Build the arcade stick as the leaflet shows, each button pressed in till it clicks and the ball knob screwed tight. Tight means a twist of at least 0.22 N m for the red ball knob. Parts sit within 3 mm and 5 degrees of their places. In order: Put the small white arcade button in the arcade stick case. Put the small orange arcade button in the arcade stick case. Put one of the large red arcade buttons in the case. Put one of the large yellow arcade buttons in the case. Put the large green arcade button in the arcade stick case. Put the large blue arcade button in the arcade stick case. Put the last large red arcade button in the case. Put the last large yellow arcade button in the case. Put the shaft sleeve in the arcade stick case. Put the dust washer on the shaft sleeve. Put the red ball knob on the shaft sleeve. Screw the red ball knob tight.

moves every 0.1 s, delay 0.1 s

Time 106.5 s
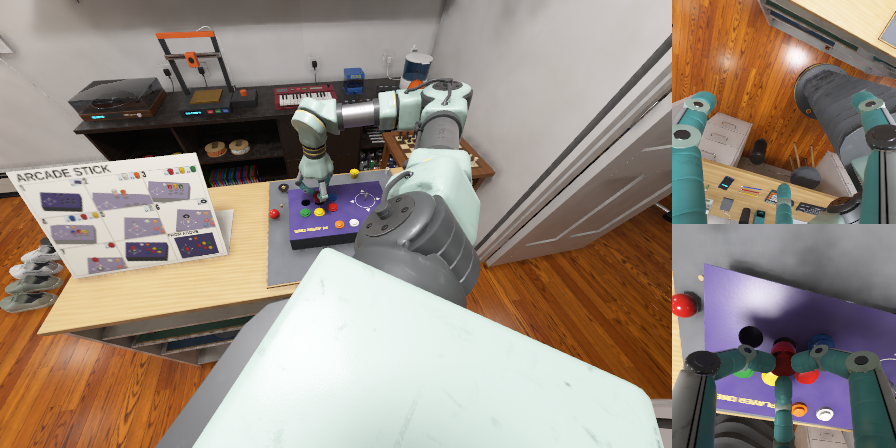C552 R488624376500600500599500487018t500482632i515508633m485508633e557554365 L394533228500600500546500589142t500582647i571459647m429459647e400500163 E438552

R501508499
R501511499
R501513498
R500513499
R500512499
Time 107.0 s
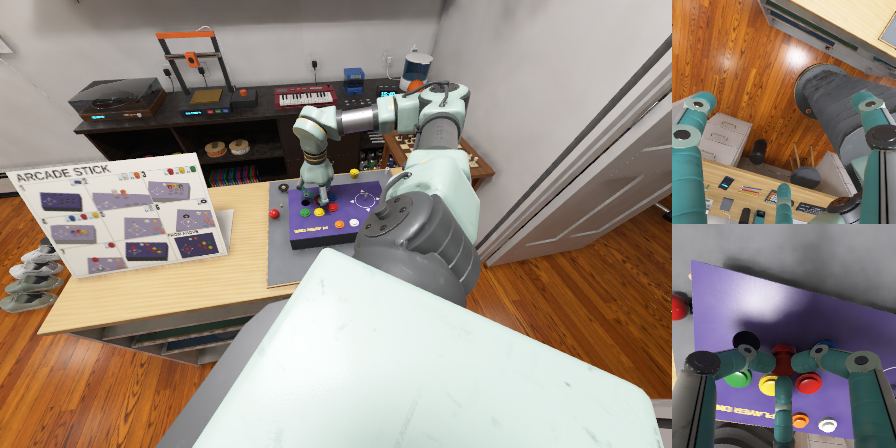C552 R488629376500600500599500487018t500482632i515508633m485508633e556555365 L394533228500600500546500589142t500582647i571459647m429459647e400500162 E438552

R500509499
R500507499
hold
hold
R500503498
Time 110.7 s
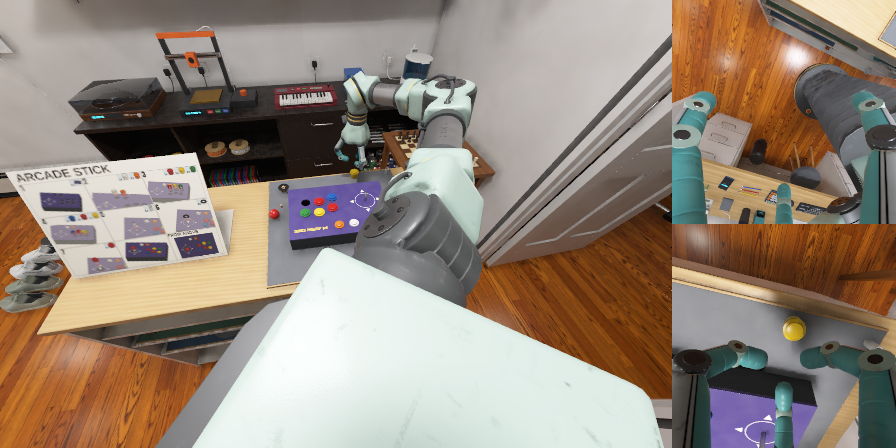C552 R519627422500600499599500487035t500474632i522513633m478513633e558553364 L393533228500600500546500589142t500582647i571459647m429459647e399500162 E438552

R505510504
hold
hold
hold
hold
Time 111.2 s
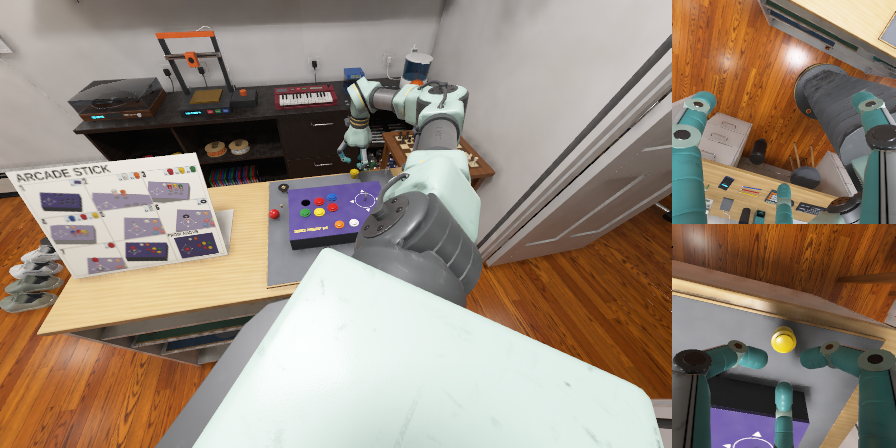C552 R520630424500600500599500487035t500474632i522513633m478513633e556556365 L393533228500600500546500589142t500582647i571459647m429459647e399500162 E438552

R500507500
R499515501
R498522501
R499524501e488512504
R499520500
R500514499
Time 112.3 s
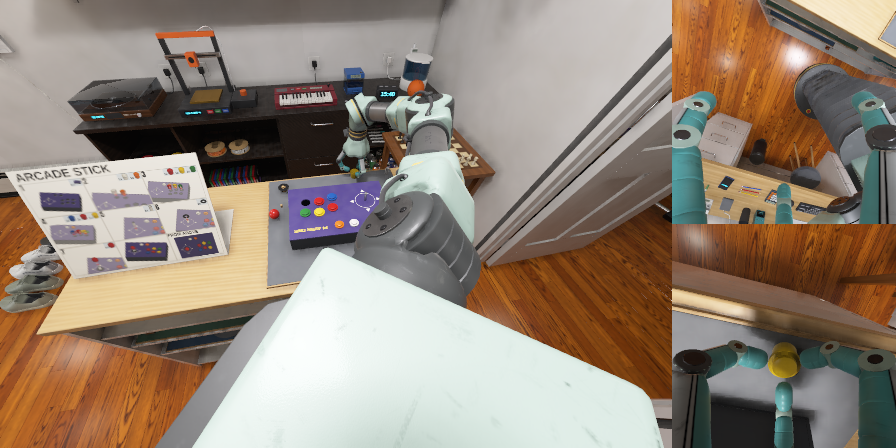C552 R520641425500600500599500487035t500474632i522513633m478513633e552560366 L393533228500600500546500589142t500582647i571459647m429459647e400499162 E438552

Ri496497500m504497500
Rt500503500i495497500m504497500
Rt500503500m504497500
Rt500503500i495498500m505498500
Rt500503500i495497500m505498500
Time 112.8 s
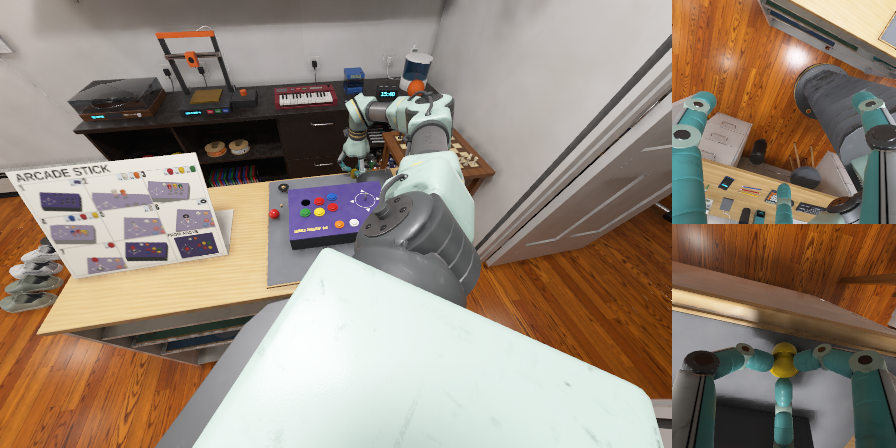C552 R520641425500600500599500487022t500481633i516509633m484509633e552560366 L393533228500600500546500589142t500582647i571459647m429459647e400499162 E438552

Rt500504500i499500500m501500500
Rt500501499i497499498m503499498
Rt500502497i495497495m506497495
hold
Rt500502498
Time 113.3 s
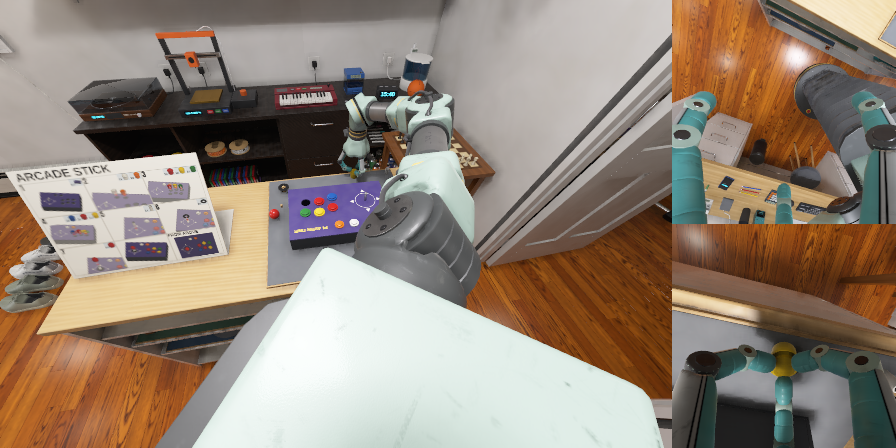C552 R520641425500600500599500487018t500482632i515508633m485508633e552560366 L393533228500600500546500589142t500582647i571459647m429459647e400499162 E438552

Rt500503498i494497497
Rt500504498m506497497
Rt500505498i493497496m506496496
hold
hold
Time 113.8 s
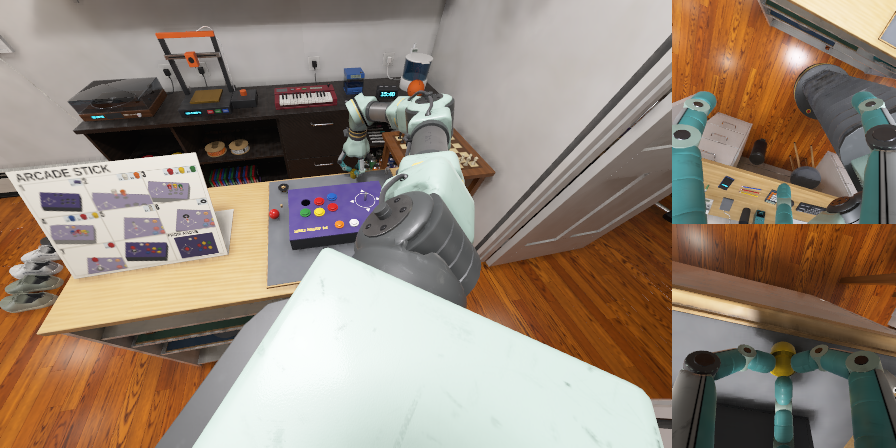C552 R520641425500600500599500487018t500482632i515508632m485508632e552560366 L393533228500600500546500589142t500582647i571459647m429459647e400499162 E438552

R501487499
R501473499
R500456498
R497446495
R489449484
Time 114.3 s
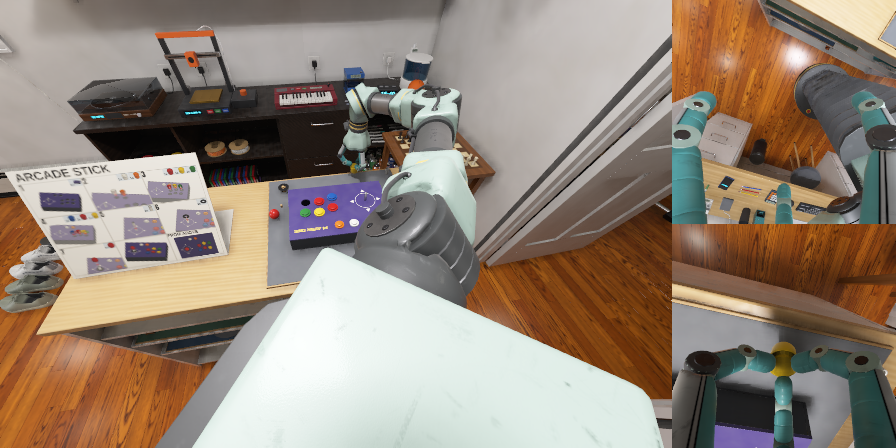C552 R520632425500600500599500487018t500482633i515508632m485508632e554557365 L393533228500600500546500589142t500582647i571459647m429459647e400499162 E438552

R478459472
R467475460
R462487453
R459495450
R458498449
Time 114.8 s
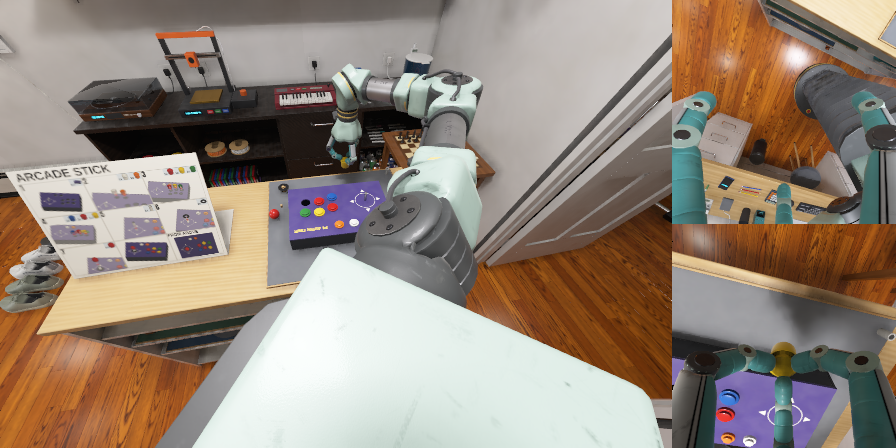C552 R508620412500600501599500487018t500482633i515508632m485508632e559551363 L393533228500600500546500589142t500582647i571459647m429459647e399499162 E438552

R458498448
R458499448
R458499448
R457499449
R459499450
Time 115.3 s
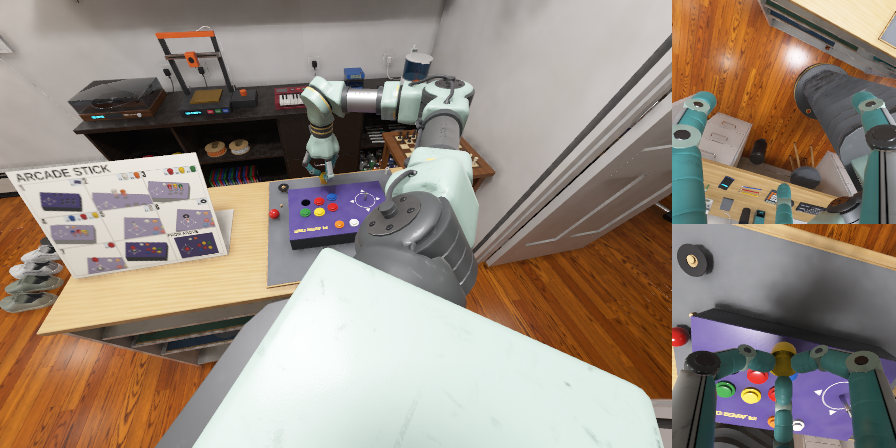C552 R490620391500600501599500487018t500482633i515508632m485508632e557553365 L393533228500600500546500589142t500582647i571459647m429459647e400499162 E438552

R462501454
R472507465t500505496i493496496
R482512477
R492511488
hold
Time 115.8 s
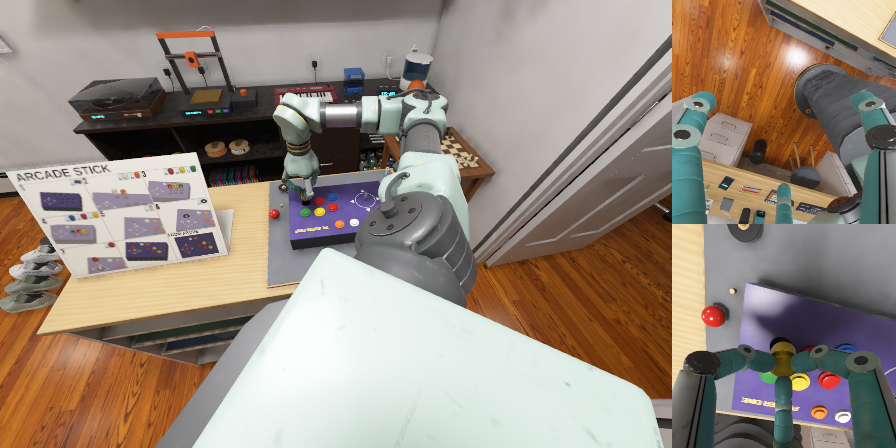C552 R478623376500600501599500487018t500482632i515508633m485508632e548560367 L394533228500600500546500589142t500582647i571459647m429459647e400499163 E438552

hold
hold
hold
R501502499
R501505499
R502507499
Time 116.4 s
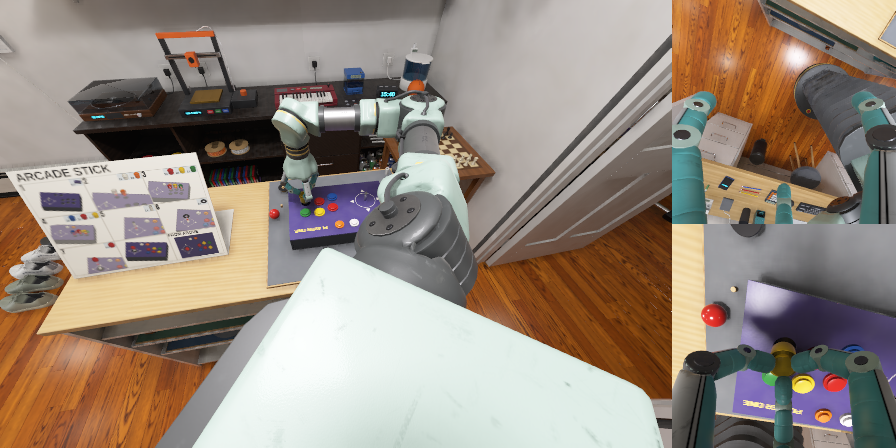C552 R477624375500600500599500487018t500482632i514508633m485508632e547561367 L394533228500600500546500589142t500582647i571459647m429459647e400499163 E438552

R502508499
R501510499
R501513498
R500513498
R500512499
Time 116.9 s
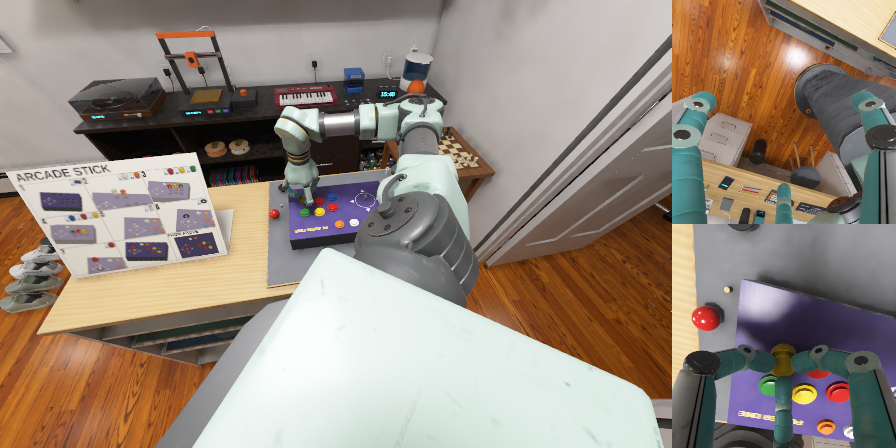C552 R477629375500600500599500487018t500482632i515508633m485508632e547562367 L394533228500600500546500589142t500582647i571459647m429459647e400499163 E438552

R500509499
R501507499
R501505498
hold
hold
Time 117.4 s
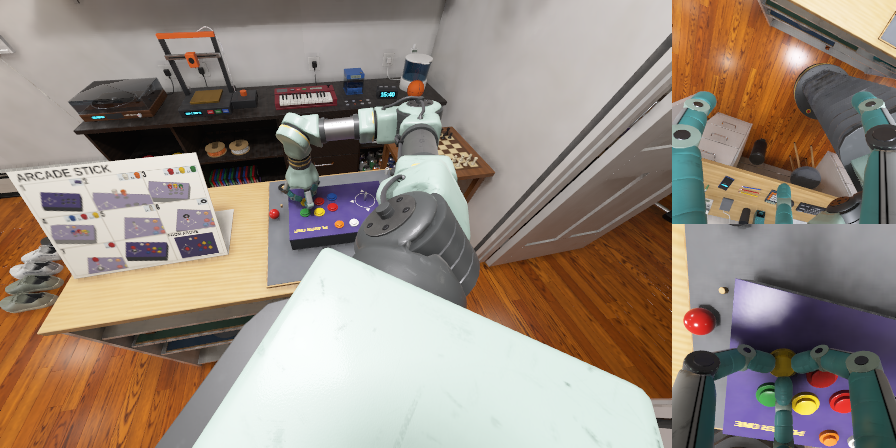C552 R477632376500600501599500487018t500482632i515508632m485508632e547563367 L394533228500600500546500589142t500582647i571459647m429459647e399499163 E438552

Ri494495497m506495497
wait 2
R500499499
R500496499
hold
R500496498
hold
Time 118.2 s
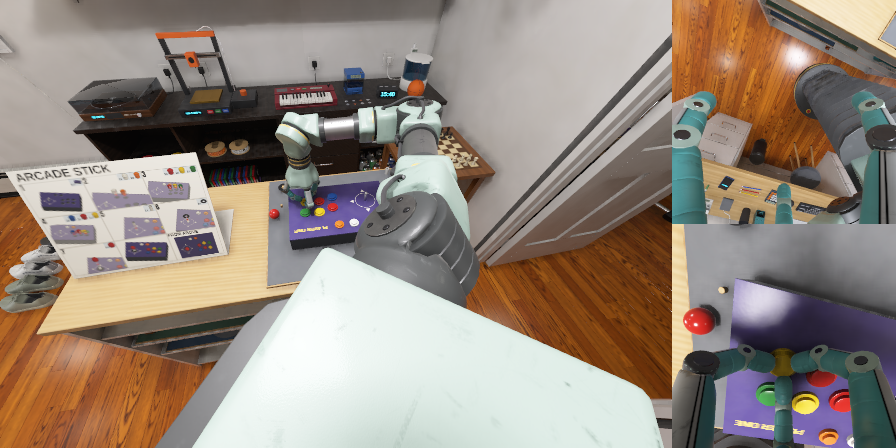C552 R477632375500600500599500487018t500482632i514508633m485508633e547563367 L393533228500600500546500589142t500582647i571459647m429459647e400499163 E438552

hold
Rt500504498i495496497m504496497
Rt500501499i498499499m501499499
Rt500499500i501500500m499500500
Rt500497500i502501500m498501500
Rt500496500i503502499m496502500
Rt500497500i504503499m495503500
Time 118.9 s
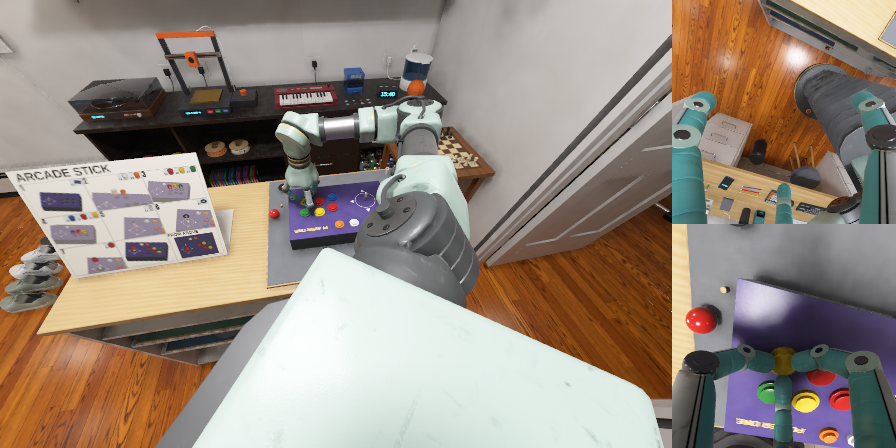C552 R477631375500600500599500487019t500481632i515508633m485508633e547563367 L394533228500600500546500589142t500582647i571459647m429459647e400499162 E438552

Rm497503500
hold
R501497500t500501501i500500501m501500500
R504487501i499500500
R509478505
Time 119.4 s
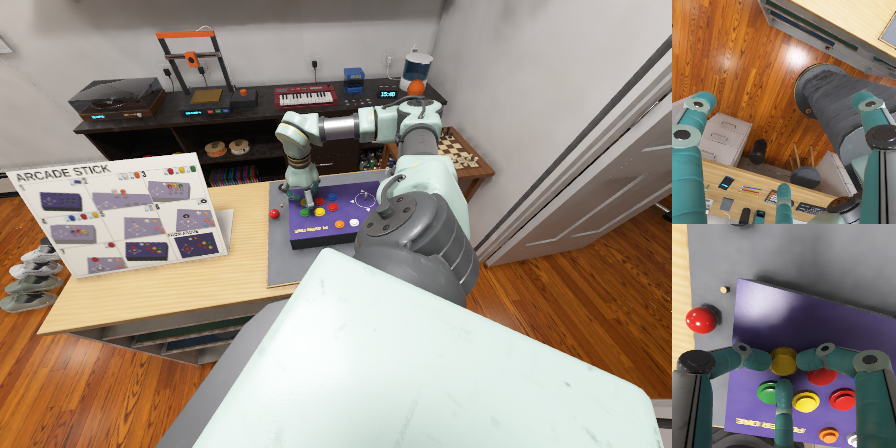C552 R477631375500600500599500487028t500478632i519511633m481511633e547563367 L394533228500600500546500589142t500582647i571459647m429459647e400499162 E438552

R523477515
R538484526
R550492534
R555496538
R557498538
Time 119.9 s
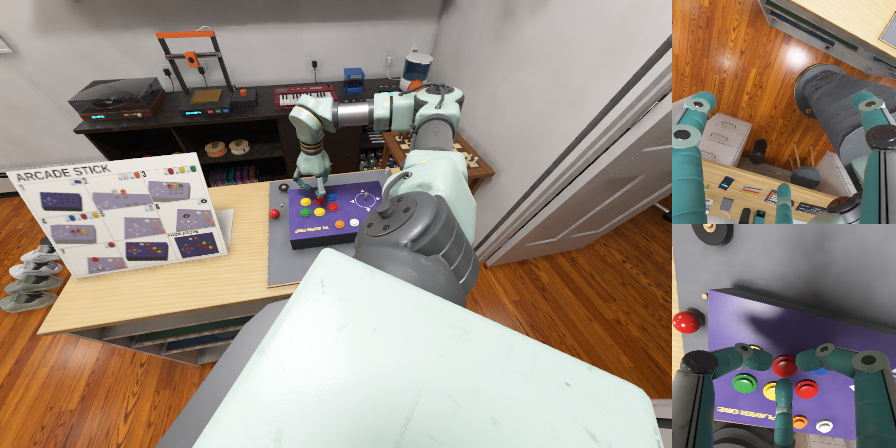C552 R488625383500600500599500487026t500479633i518511633m482510633e556555365 L394533228500600500546500589142t500582647i571459647m429459647e400499163 E438552

R557498539
R556498539500500500500
R556498539
R556498538
R557498538e509495495
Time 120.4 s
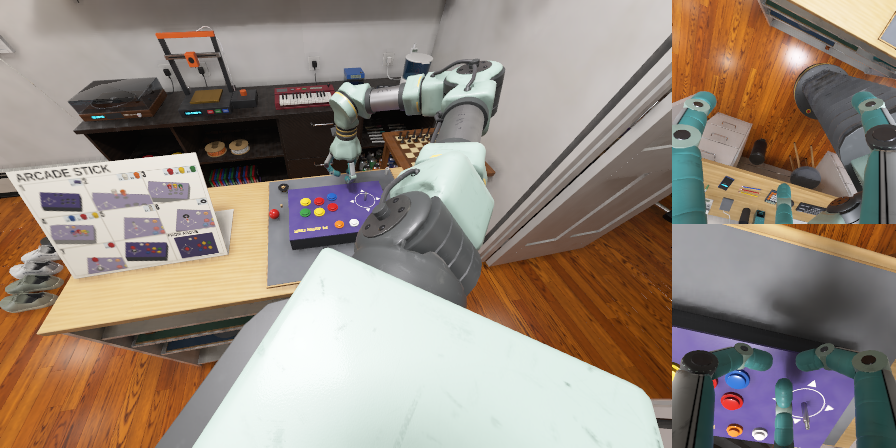C552 R511625400500600499599500487026t500479633i518511633m482510633e566544360 L393533228500600500546500589142t500582647i571459647m429459647e399499162 E438552

R557498538
R556498539
R557498539
R556498538
R554500536
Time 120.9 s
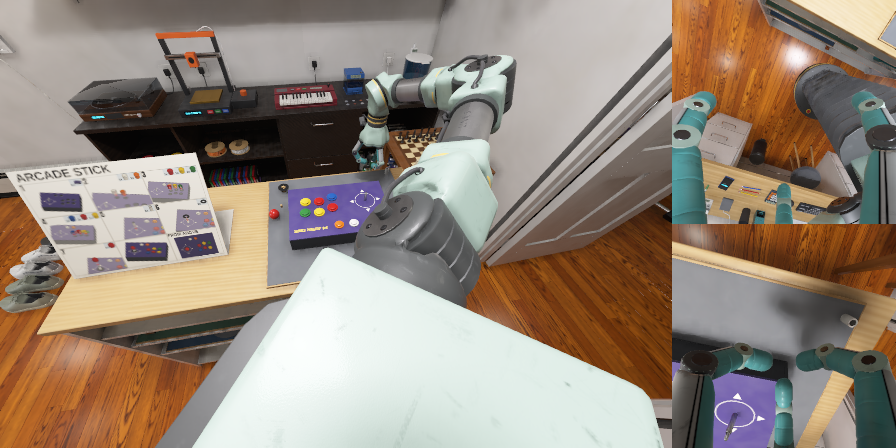C552 R535625417500600499599500487026t500479633i518511633m482510633e568543359 L393533228500600500546500589142t500582647i571459647m429459647e399500162 E438552

R550504533
R537512524
R523517514
R511515505
hold
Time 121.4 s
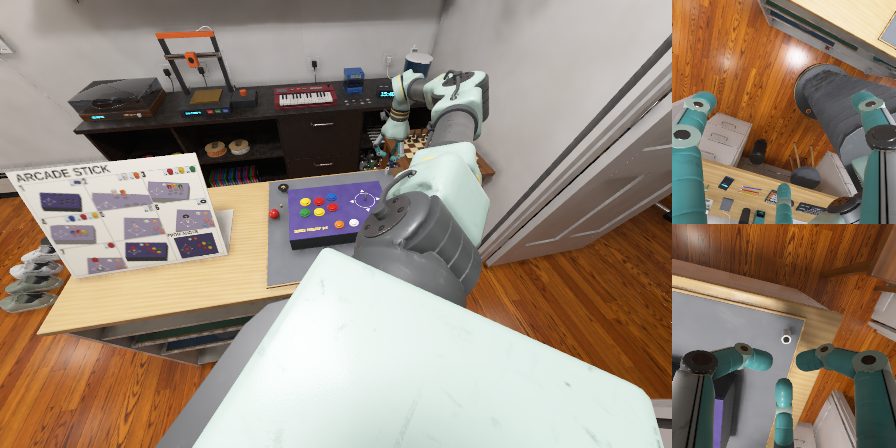C552 R552627429499600499599501487026t500479633i518511633m482510633e562550362 L393533228500600500546500589142t500582647i571459647m429459647e399500162 E438552

hold
hold
hold
hold
R498509499
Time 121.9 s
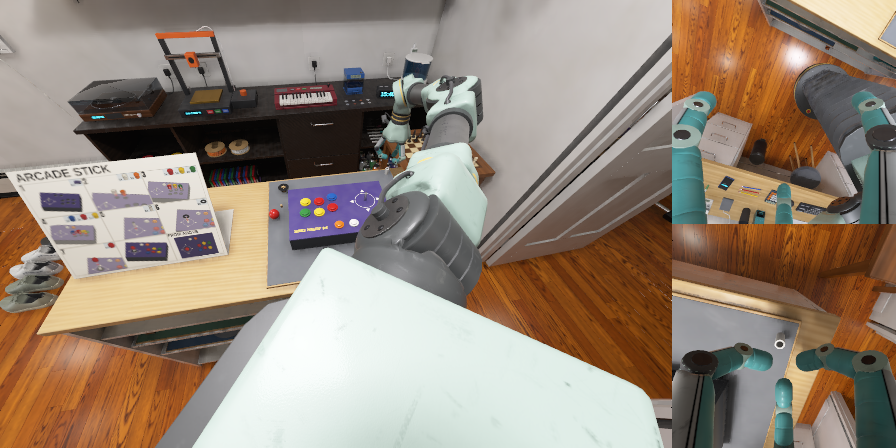C552 R554631430500600500599500487026t500479633i518511633m482510633e561552363 L393533228500600500546500589142t500582647i571459647m429459647e399500162 E438552

R496519498
R495528498
R497529498
R499525498
R500519498
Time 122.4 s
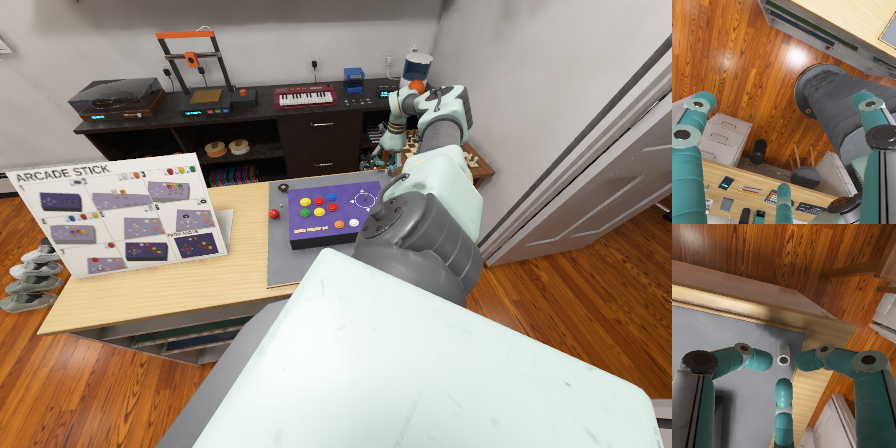C552 R553639430500600500599500487026t500479633i518511633m482510633e558556364 L393533228500600500546500589142t500582647i571459647m429459647e399500162 E438552

hold
R500504498
hold
Rt500504500i497498500m504498500
Rt500505500i496497500
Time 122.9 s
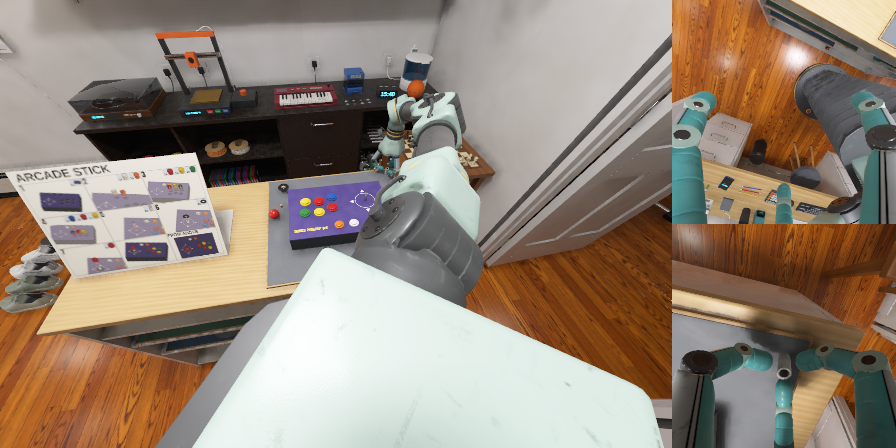C552 R553644430500600500599500487026t500479633i518511633m482510633e556560364 L393533228500600500546500589142t500582647i571459647m429459647e399500162 E438552

Ri496497500m505497500
Rt500504500i496497500m505497500
Rt500504500i496497500m505497500
Rt500504500i496498500m505497500
Rt500500499i499500500m501499500
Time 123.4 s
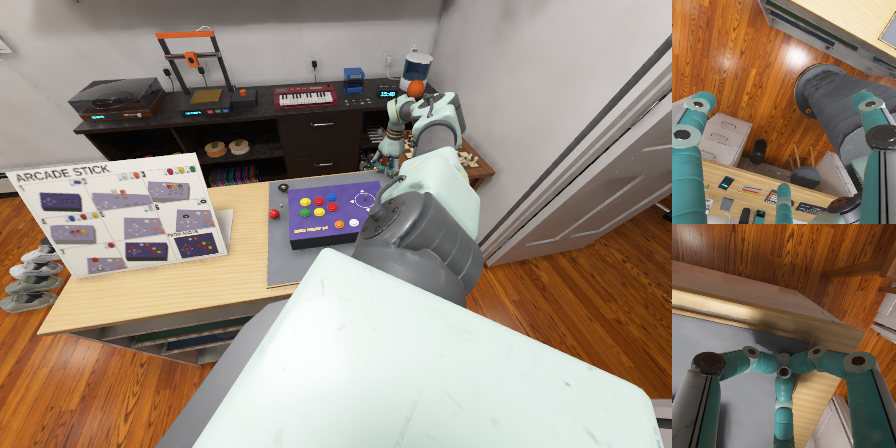C552 R553644430500600500599500487011t500486633i513507633m489506633e556560364 L393533228500600500546500589142t500582647i571459647m429459647e399500162 E438552

Rt500501498i497499497m503498497
Rt500503497i494497495m506497495
Rt500505497i493496495m507496494
hold
Rm506497496
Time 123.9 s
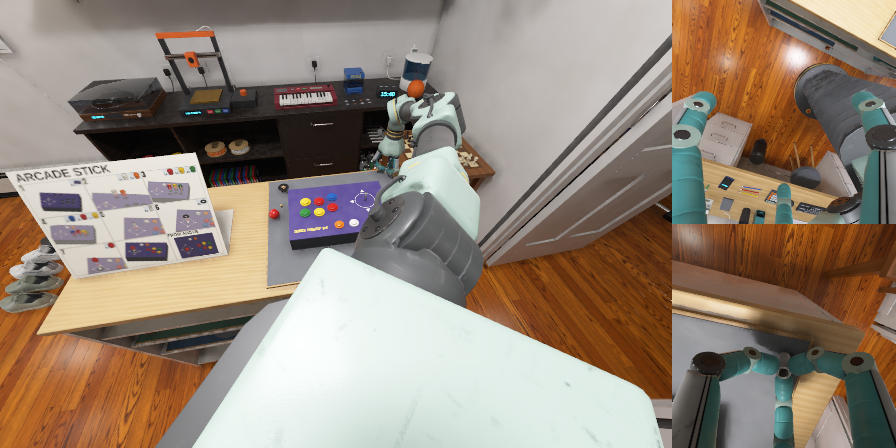C552 R553644430500600500599500487009t500487632i511506632m490505632e556560364 L393533228500600500546500589142t500582647i571459647m429459647e399500162 E438552

hold
hold
R501484498
R501469498
R501450498
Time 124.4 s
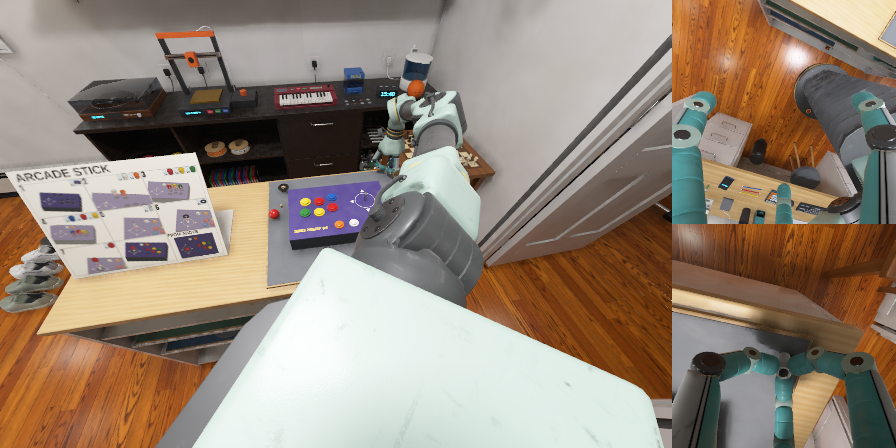C552 R553642430500600500599500487009t500487632i511506632m490506632e557559364 L393533228500600500546500589142t500582647i571459647m429459647e399500162 E438552

R499440495
R494437485500501500500
R487442473500502500500
R479459458500503500500e534461477
R473477446500503500500e533467475
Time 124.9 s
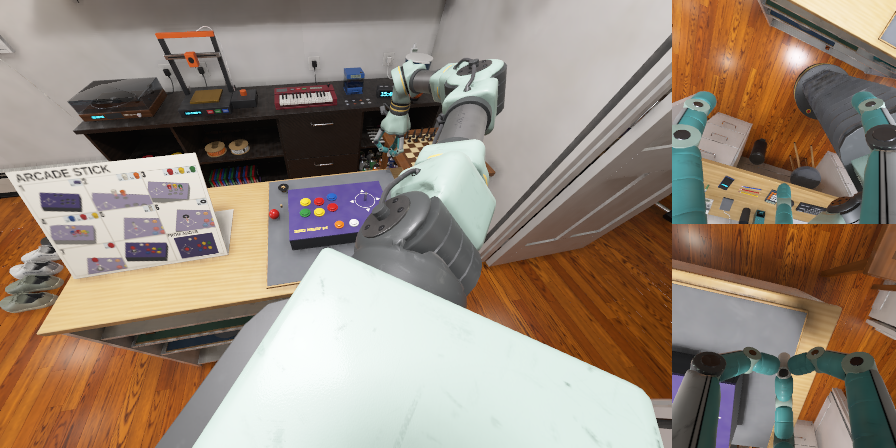C552 R550619425500600500599500486009t500487632i511506632m490506632e566544360 L393533228500600500546500589142t500582647i571459647m429459647e399500162 E438552

R469491437500503500500e529474476
R468497434500503500500e524478478
R467499433499504501500e518483482
R467499434499504501500e513486486
R467499435499504501500e510491489
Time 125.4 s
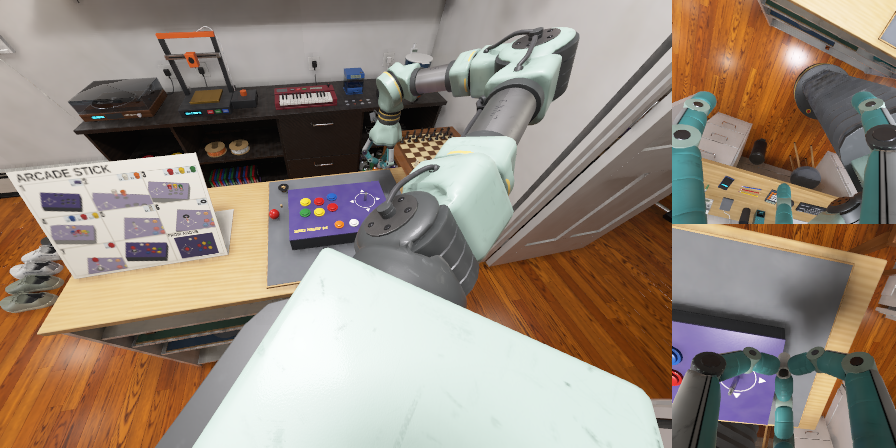C552 R538616403501600501598499481009t500487632i511506632m490506632e579532350 L393533228500600500546500589142t500582647i571459647m429459647e399500163 E438552

R469500439499503501500e508495492
R476504451499503501500
R483508466
R491508481
Ri495496496
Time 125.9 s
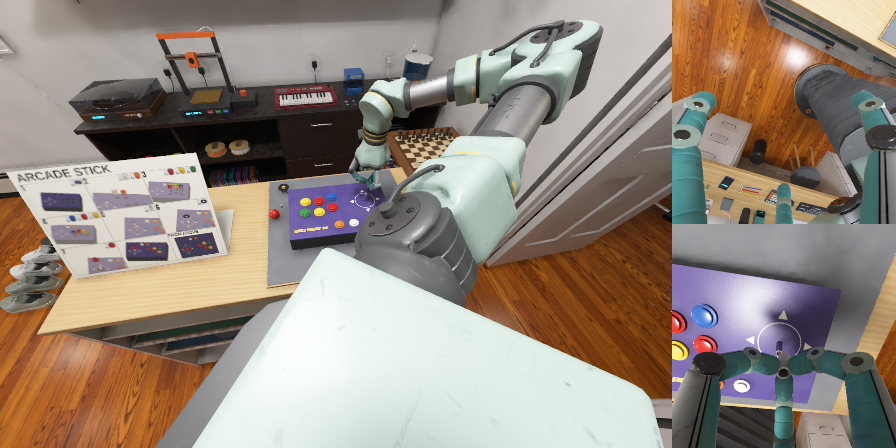C552 R526618380500600500597500477009t500487632i511506632m490506632e582530346 L393533228500600500546500589142t500582647i571459647m429459647e399500163 E438552

hold
hold
hold
R501500497
R501503496
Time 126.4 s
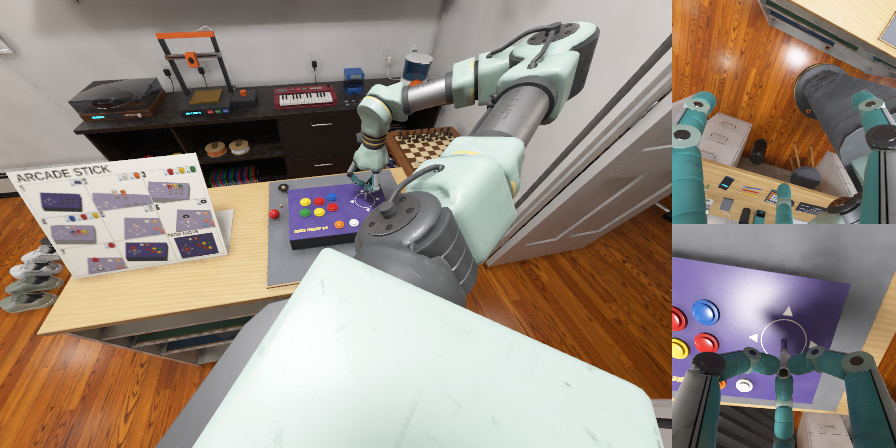C552 R526619378500600500597500476009t500487632i512506631m491506632e582530347 L393533228500600500546500589142t500582647i571459647m429459647e399500163 E438552

R501505496
R501507497
R501508498
R500510499
R500512499
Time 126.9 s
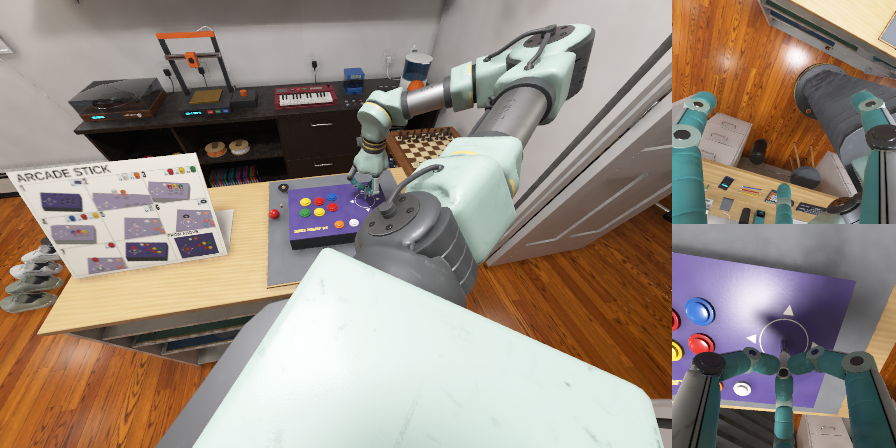C552 R526622377500600500597500477009t500487632i512506631m491506632e581531347 L393533228500600500546500589142t500582647i571459647m429459647e399500163 E438552

R501514499
R501514499m505496496
R501514498
R500511498
R500508499
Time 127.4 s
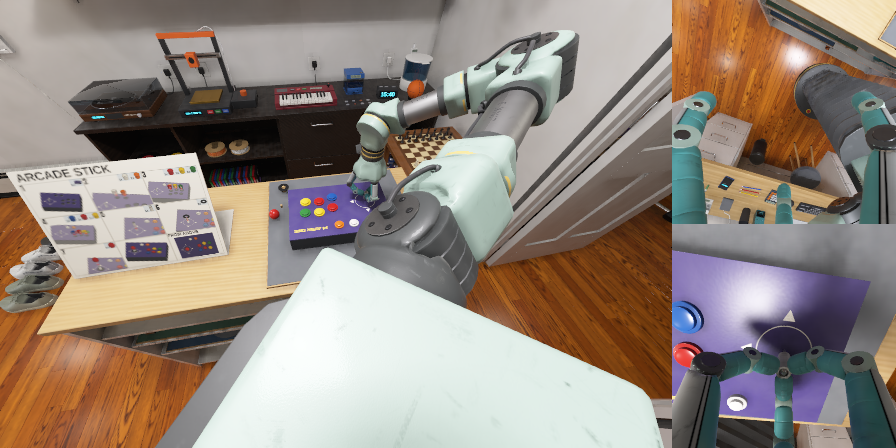C552 R526628377500600500597500477009t500487632i512506631m491505632e580533349 L393533228500600500546500589142t500582647i571459647m429459647e399500163 E438552

hold
hold
hold
hold
Rt500502498i497498498m503498498
Rt500499500i499500500m501500500
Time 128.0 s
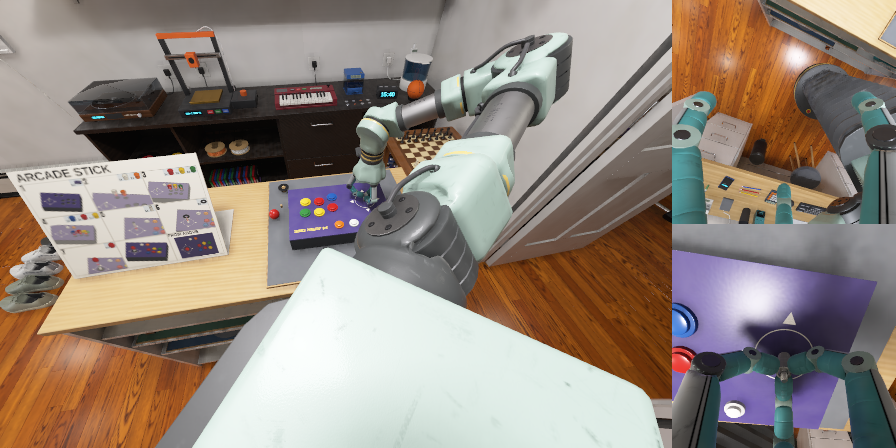C552 R526630378500600500597500476009t500487632i512506631m490505632e579534350 L393533228500600500546500589142t500582647i571459647m429459647e399500163 E438552

Rt500498500i501501500m499501500
Rt500497500i502501500m497501500
Rt500496500i503502500m496502500
Rt500496500i505503500m494503500
Ri503502500m495503500
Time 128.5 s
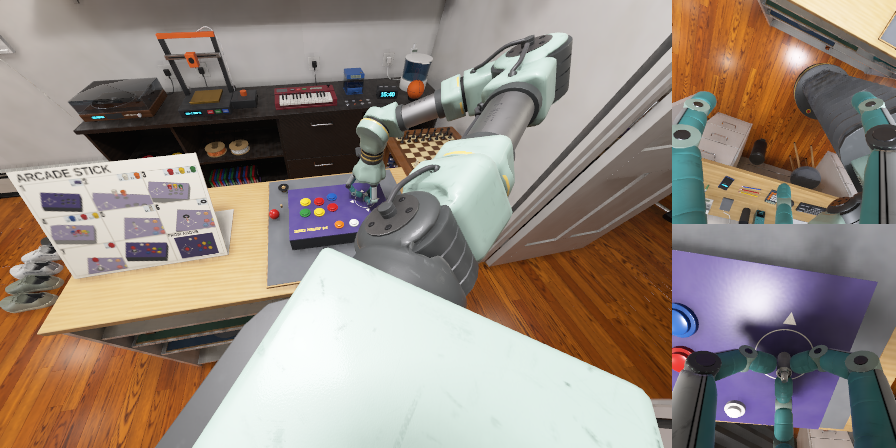C552 R526630378500600500597500477016t500482632i515508632m487507632e579534350 L393533228500600500546500589142t500582647i571459647m429459647e399500163 E438552

hold
Rt500499501i500501501
hold
R501492498t500492501i507505501m493504501
R501479499t500488500i511506500m489506500
R491471502
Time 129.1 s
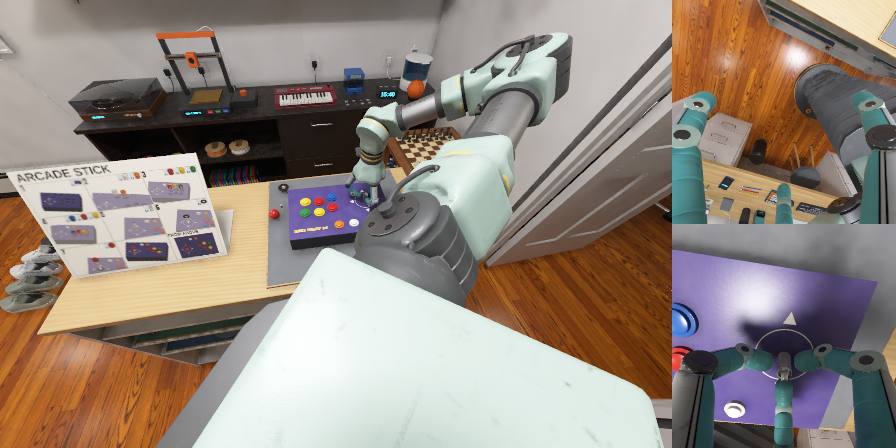C552 R526630378500600500597500477024t500480633i517510633m483510632e579534350 L393533228500600500546500589142t500582647i571459647m429459647e399500163 E438552

R474470509500502500500
R456478515500503500500
R443487520
R437494522500503500500
R435498523500504500500
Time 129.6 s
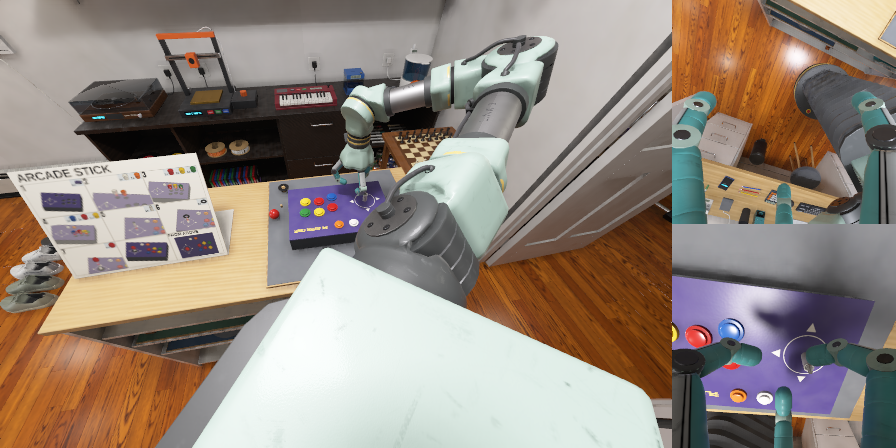C552 R514620382500600500597500474048t500468633i528516633m472516632e574537355 L393533228500600500546500589142t500582647i571459647m429459647e399500163 E438552

R435499523500504500500
R435499522501504500500
R435498522501504500500e434546522
R435498522501504500500
R434497523501504500500
